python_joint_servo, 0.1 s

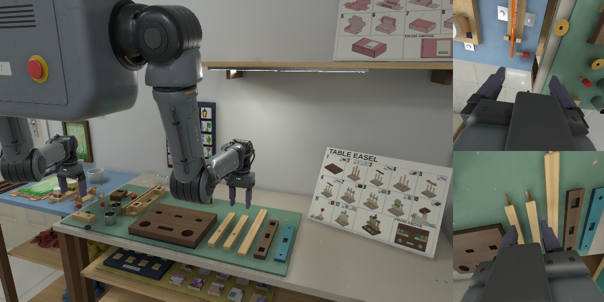R joints 9 0 1 84 5 -92 -5, 483 -258 94, 0 0 -100, 0 -100 0, 50. L joints 1 1 31 88 -6 -90 -25, 386 449 68, 0 0 -100, 0 -100 0, 94. Torso joints 606. Base. Camera -499 -561 605, 90 33 -29, 34 -94 0
right.servo_j([0.149, 0.005, 0.010, 1.463, 0.086, -1.612, -0.095])
right.gripper.move(0.050)
left.servo_j([0.022, 0.015, 0.549, 1.536, -0.104, -1.563, -0.445])
left.gripper.move(0.094)
torso.move(0.606)
base.move(0.000, 0.000, 0.000)

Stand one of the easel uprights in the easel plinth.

right.servo_j([0.158, -0.008, -0.057, 1.413, 0.108, -1.573, -0.049])
right.gripper.move(0.044)
left.servo_j([0.022, 0.015, 0.549, 1.535, -0.105, -1.562, -0.445])
